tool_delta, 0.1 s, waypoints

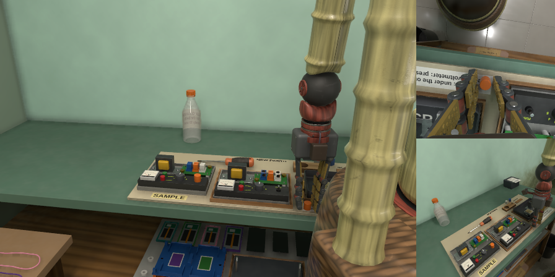R 234 463 749, 0 100 -1, -100 0 -1, 25. Base. Camera 1375, 0 37 93, 100 1 0

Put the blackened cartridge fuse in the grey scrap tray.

R498502481500499500500 B501500500
